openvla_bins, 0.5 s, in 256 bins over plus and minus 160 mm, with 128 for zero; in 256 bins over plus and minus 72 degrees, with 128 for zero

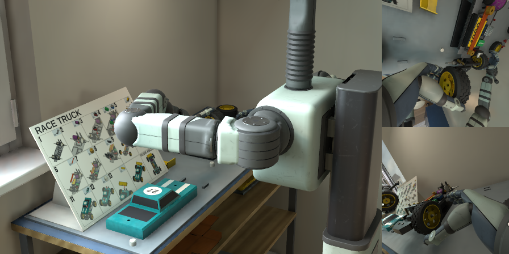R 215 -17 2014, -52 45 -72, -85 -32 41, 81, tips 12 -16 100, 17 96 100, 3 95 102, -11 96 99. L 65 -7 1750, 85 -26 46, -7 -91 -41, 81, tips 13 8 104, 17 -88 104, 3 -86 106, -10 -84 102. Base. Camera 772, -1 -94 -35

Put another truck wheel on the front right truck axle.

128 128 128 128 128 128 255 128 128 128 128 128 128 128 128 128 128 128 128 132 157 143 106 118 105 214 128 128 128 128 128 128 128 128 128 128 128 128 128 128 128
